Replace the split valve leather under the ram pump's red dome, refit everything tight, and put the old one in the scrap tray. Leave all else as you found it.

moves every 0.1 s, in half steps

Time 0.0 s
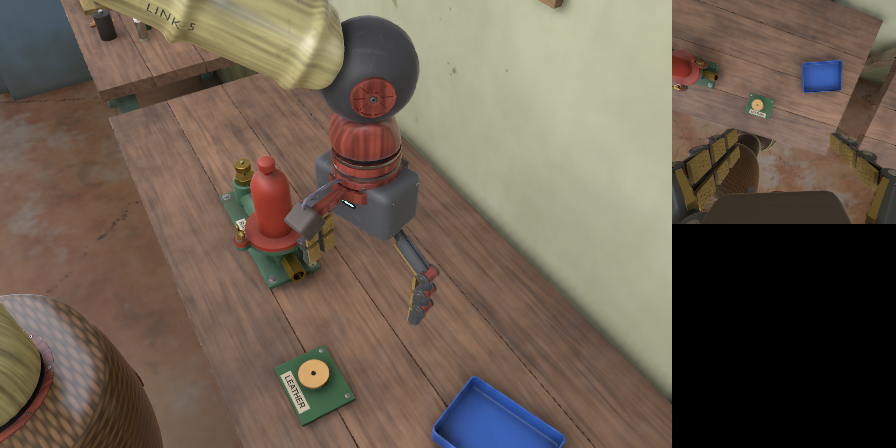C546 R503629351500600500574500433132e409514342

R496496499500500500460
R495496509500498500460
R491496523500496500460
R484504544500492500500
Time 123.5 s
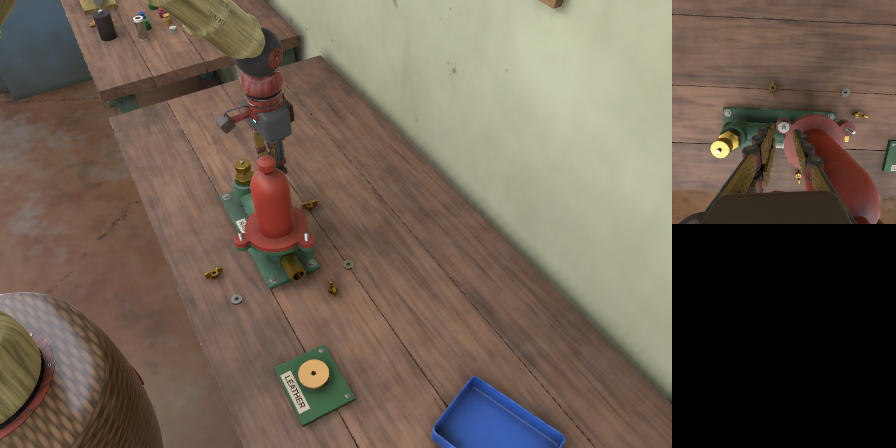C546 R462688464500600500554500416029e419544401

R500540498
R500542498
R499536496
R499522496
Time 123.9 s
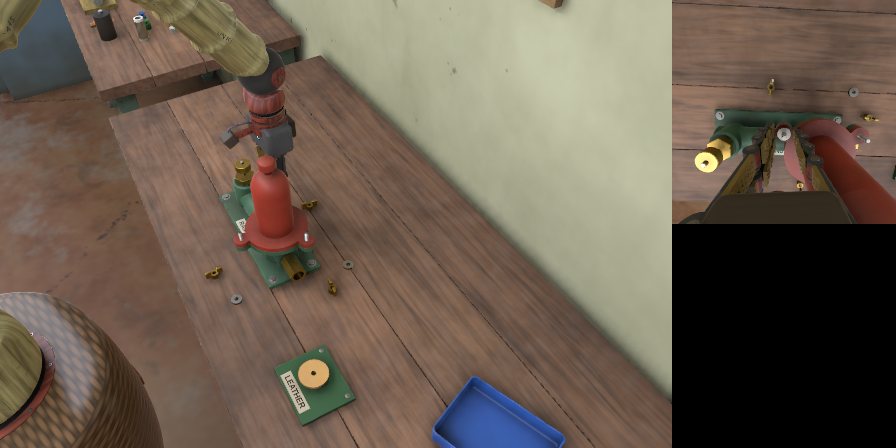C546 R462696464500600499554500416029e421549405

R501508496
hold
hold
R500496498500500500486
hold
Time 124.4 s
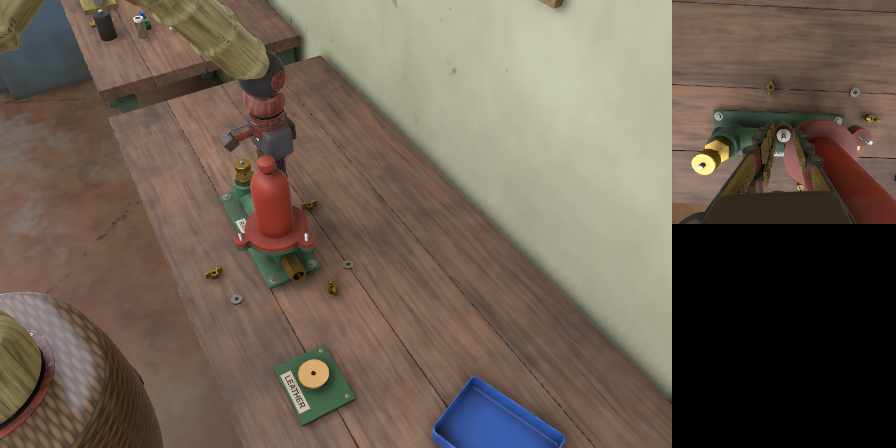C546 R462697464500600500554500416029e421550405

hold
hold
hold
hold
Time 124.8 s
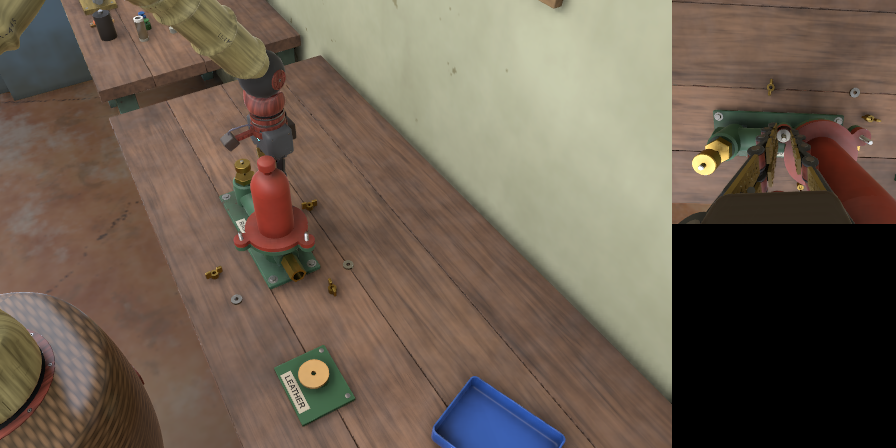C546 R463697464500600500554500416020e421550405

hold
R501498496502500500494
hold
Re510504514
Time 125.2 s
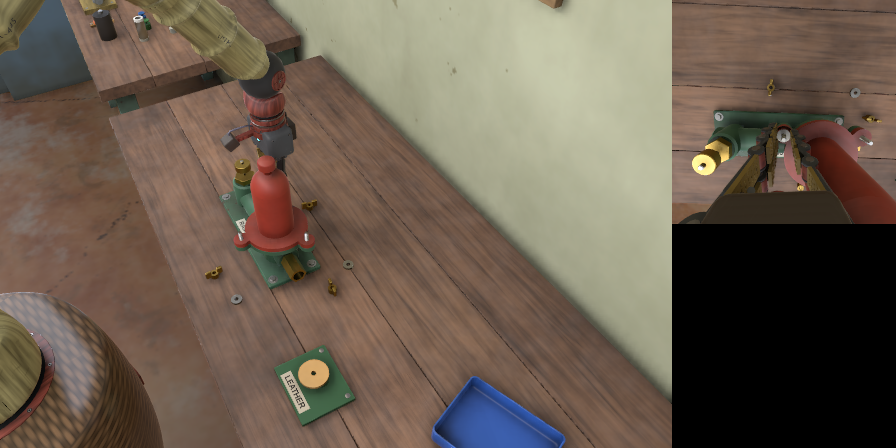C546 R463697464500600500554500416019e422550405

hold
hold
hold
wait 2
R498484498
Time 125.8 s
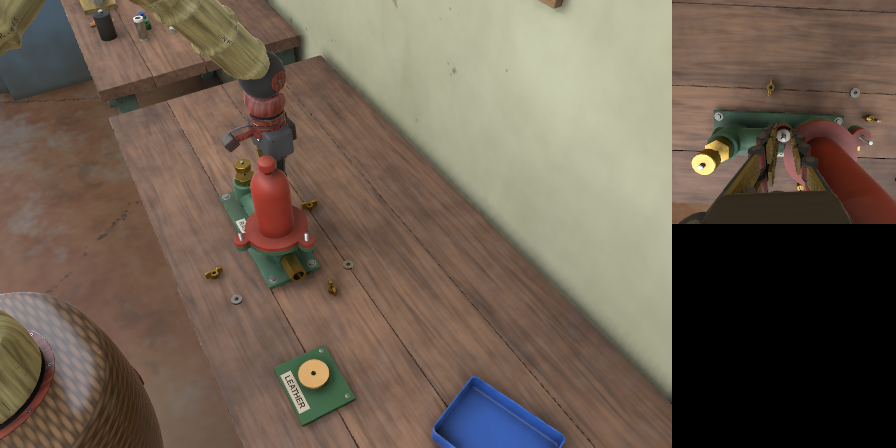C546 R463697464500600500554500416019e422549405

R498472498
R500456498
R504452499
R528450514
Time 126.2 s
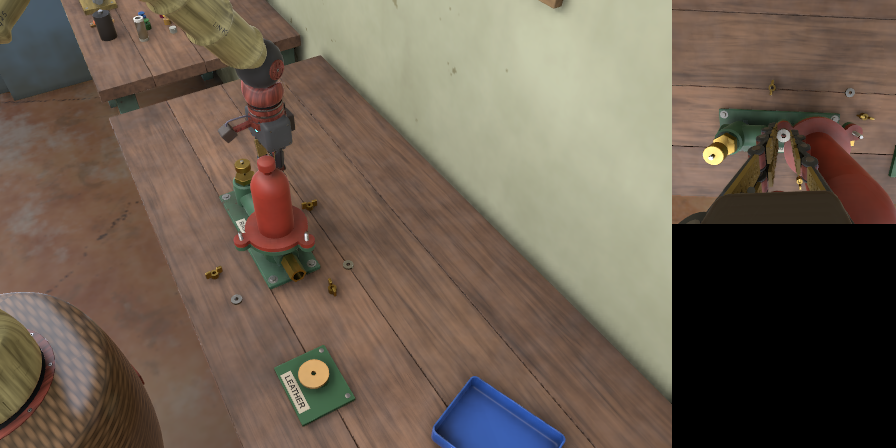C546 R463691464500600501554500416019e420545403

R555456526
R586474520
R600494504
R592528495
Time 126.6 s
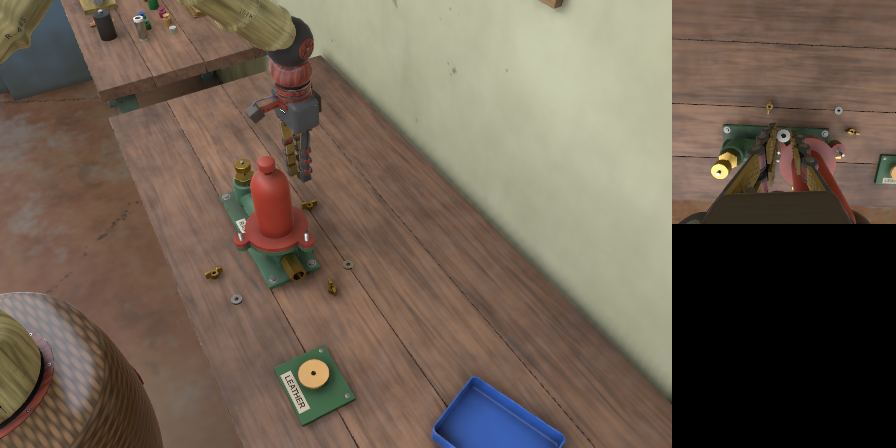C546 R478685468499600500554500416019e427549404

R569558496
R540588500
R520602501
R508602499
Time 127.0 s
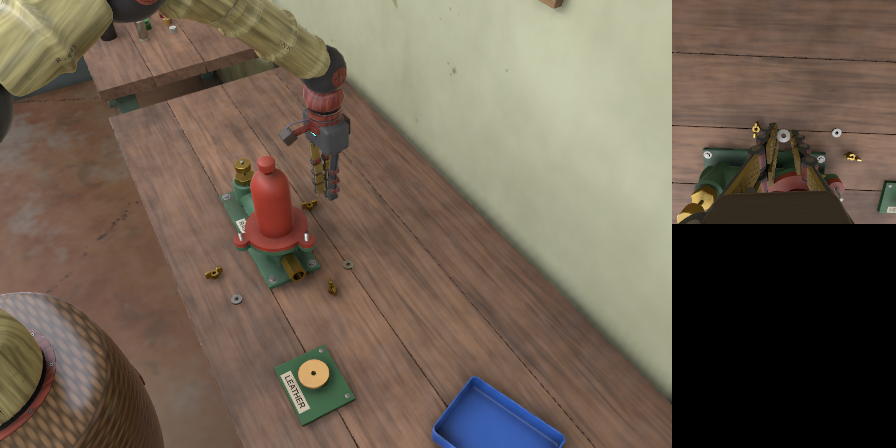C546 R488701468499600500554500416019e436562408

R504592499
R502566498
R499544496
R498518498
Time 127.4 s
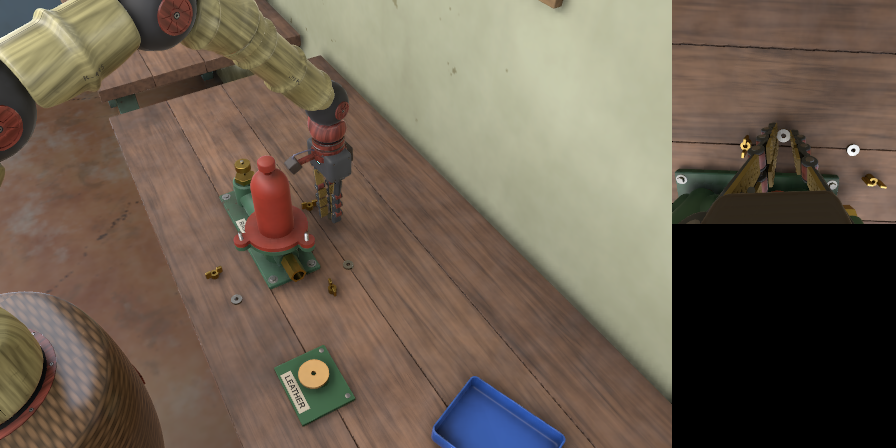C546 R489716468500600500554500416019e439572412

hold
hold
hold
hold
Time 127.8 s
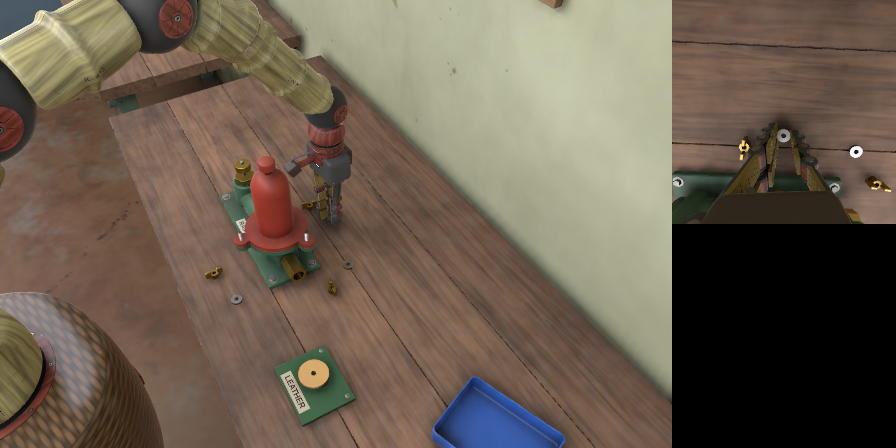C546 R489718468500600500554500416019e440572412

R501502496
R501506496
R499510496
R500508498500500500510
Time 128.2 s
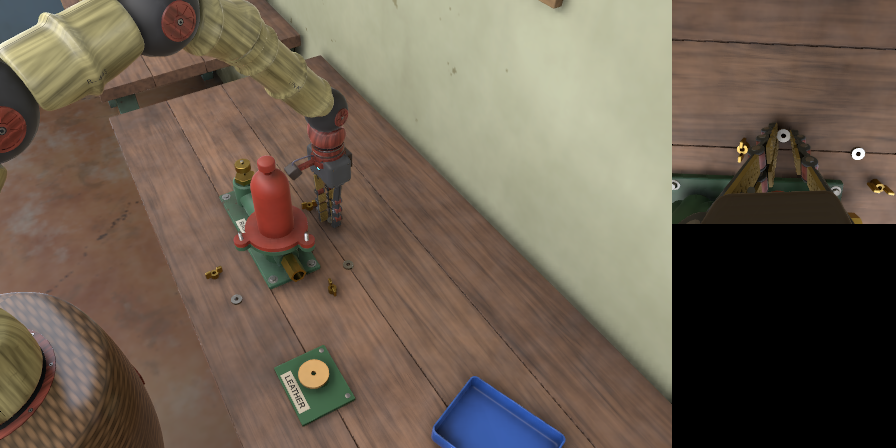C546 R489720468500600500554500416019e440574412

hold
R500498498
hold
hold
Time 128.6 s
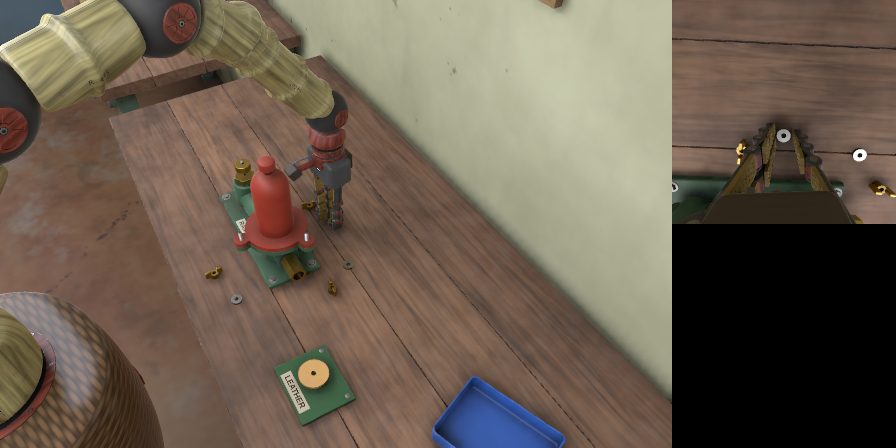C546 R489720468500600500554500416030e440574413

hold
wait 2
R501482496
R501466496
R498438498
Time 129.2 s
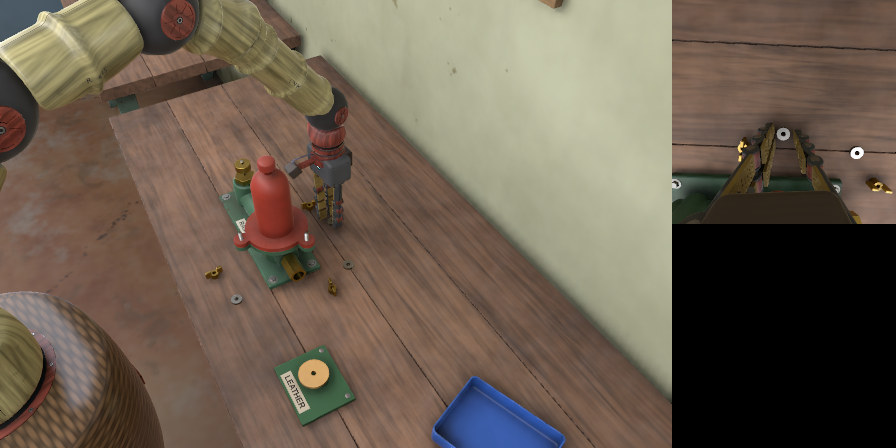C546 R489717468500600500554500416029e440572412

R495420495
R495400493
R493392491500502500516
R493386491
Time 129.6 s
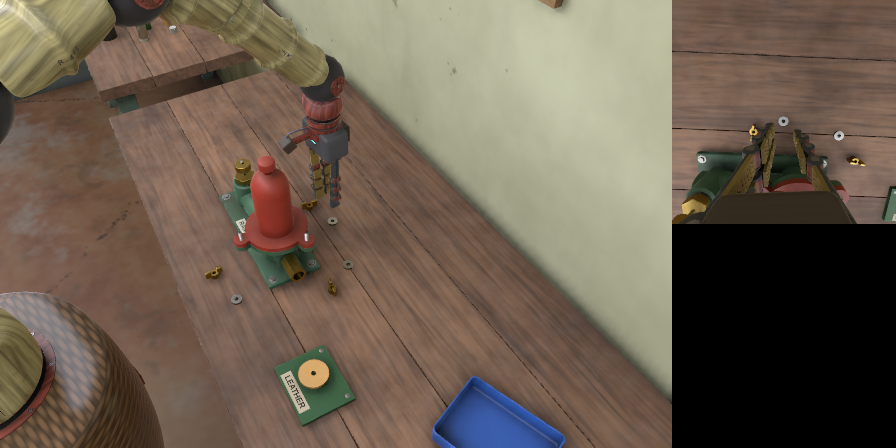C546 R488699468500600501553500415029e435560407

R490386488498504502500
R480390481498504502500
R471394474500504502500
R466394469500504502500
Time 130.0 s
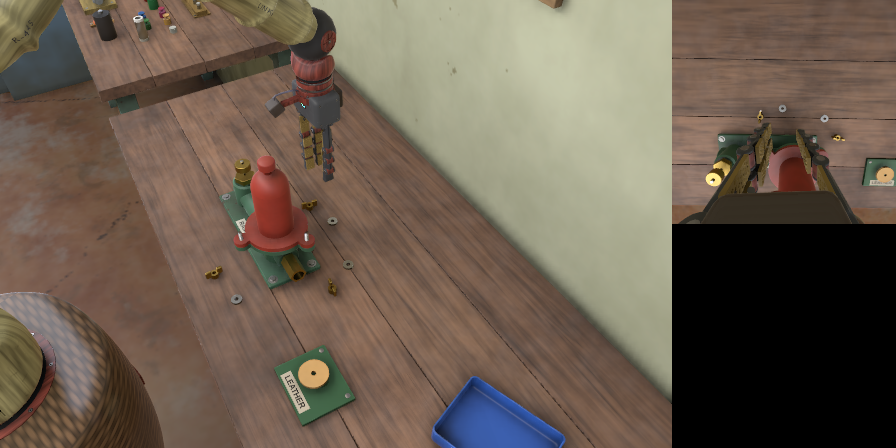C546 R484678465500600501551500414044e428545399

R464394467500506502500
R464396467
R462400466498504500500
R455410461498504502500
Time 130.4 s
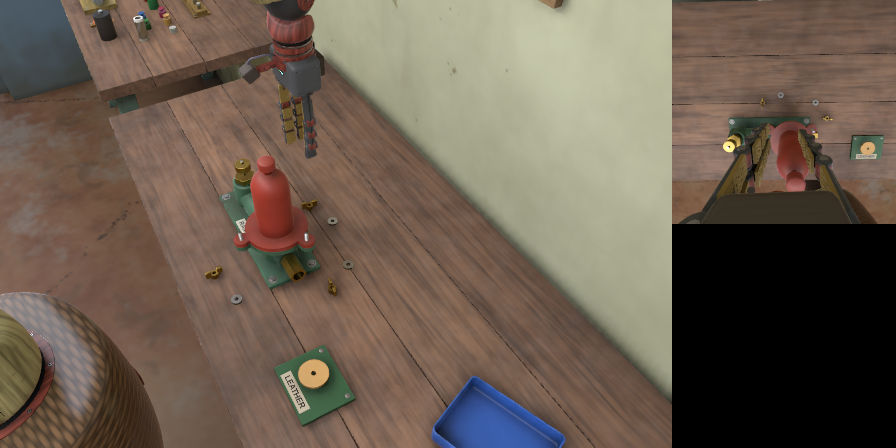C546 R477657458501600501548500412045e418532389

R446424454498504502500
R441454447500504502500
R439484447
R452506457498502502500
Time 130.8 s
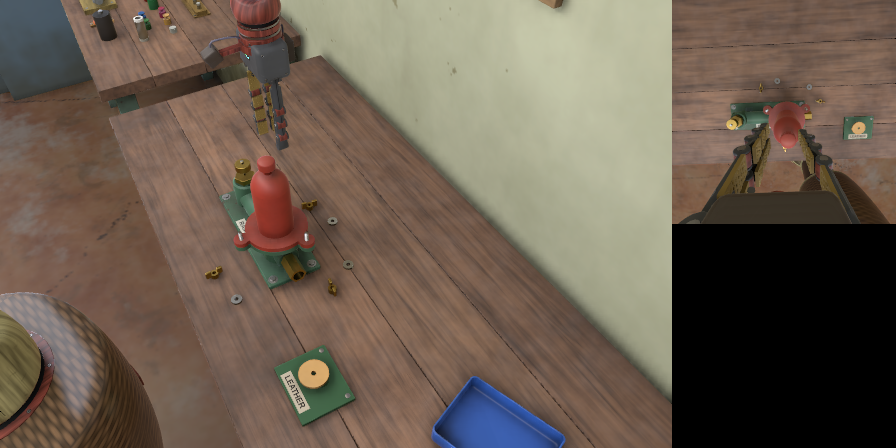C546 R465647449500600501546501411045e408523378

R471510474
R490508488
R497504493
hold
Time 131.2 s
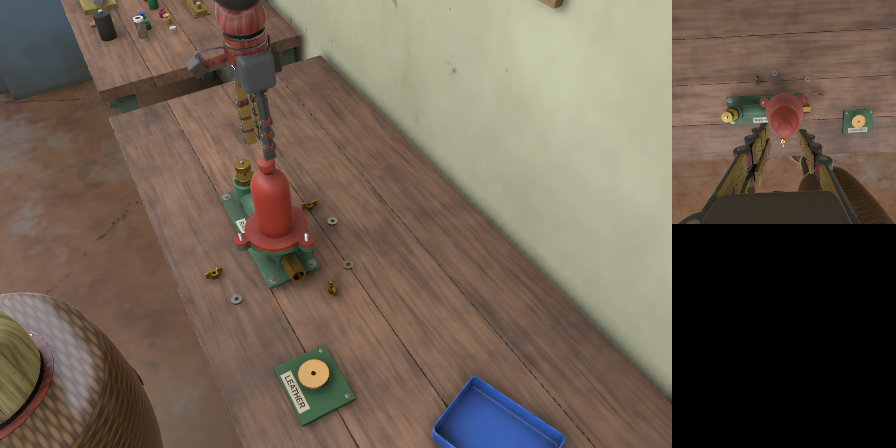C546 R462649446500600500546500411045e406522377

hold
hold
hold
R501512496
